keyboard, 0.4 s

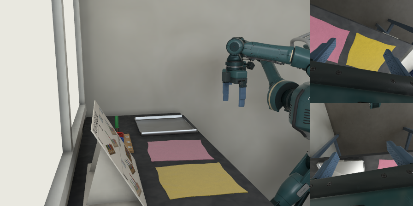R 420 248 1670, 0 100 0, 28 0 -96, 110. L 302 248 1233, 0 100 0, 28 0 -96, 110. Base. Camera 1357, 0 20 98, 100 1 0

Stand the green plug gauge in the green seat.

R> d2 f2 w5 k4 e5 j1 x43 L> d1 f1 s3 q4 x42
